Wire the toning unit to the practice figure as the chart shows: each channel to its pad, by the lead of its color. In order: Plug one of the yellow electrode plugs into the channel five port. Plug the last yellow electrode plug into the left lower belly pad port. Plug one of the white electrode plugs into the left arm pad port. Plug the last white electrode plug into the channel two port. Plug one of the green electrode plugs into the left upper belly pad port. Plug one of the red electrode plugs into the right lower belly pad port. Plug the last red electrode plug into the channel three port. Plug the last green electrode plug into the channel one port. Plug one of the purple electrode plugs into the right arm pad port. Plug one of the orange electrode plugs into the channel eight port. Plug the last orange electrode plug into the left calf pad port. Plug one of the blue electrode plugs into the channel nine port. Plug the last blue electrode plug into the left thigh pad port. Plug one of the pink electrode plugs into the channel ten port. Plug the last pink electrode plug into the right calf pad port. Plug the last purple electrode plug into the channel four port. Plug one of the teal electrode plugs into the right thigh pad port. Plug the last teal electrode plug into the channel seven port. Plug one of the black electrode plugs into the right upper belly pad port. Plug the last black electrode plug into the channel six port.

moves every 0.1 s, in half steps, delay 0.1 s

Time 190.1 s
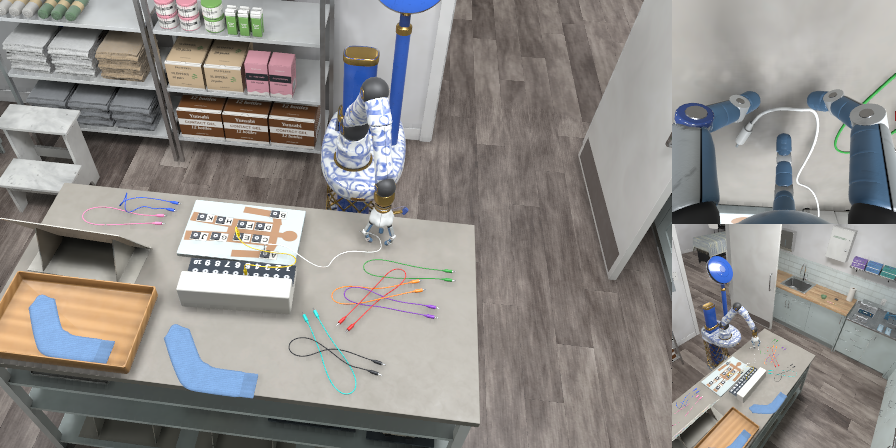C550 R548944606498599490481490402055t500465646i531517646m469518647e536817660

hold
R500498500
R500488500
R500474500
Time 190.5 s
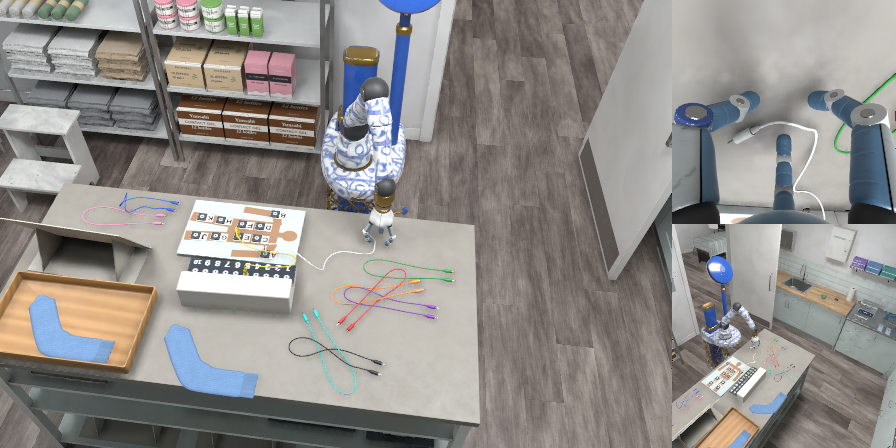C550 R548943607498599490481490402055t500464646i531518646m469518647e536816661

R500458500
R500442500t500502500i498499500m502499500
R500426500t500504500i496498500m504498500
R500422500t500504500m504498500
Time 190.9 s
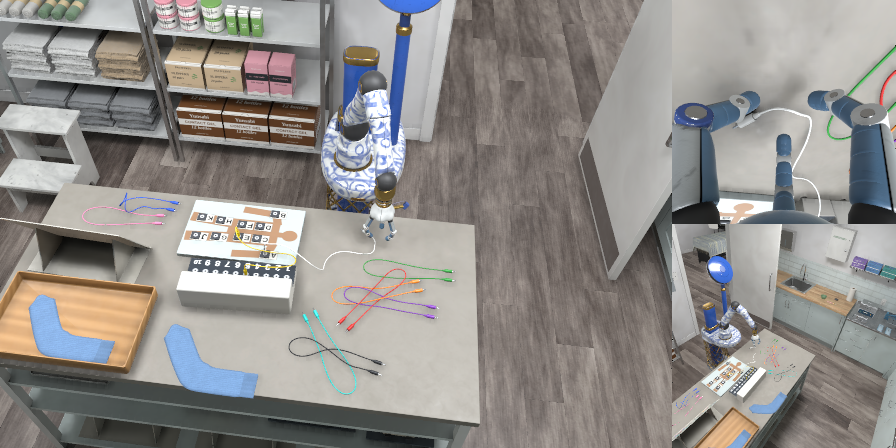C550 R548932606498599489481489402053t500466646i530517646m470518647e533812669

R500450500t500504500i496498500m504498500
Rt500504500i496498500m504498500
R500500498t500506499i492496498m508495498
Rt500501500i499499500m501499500
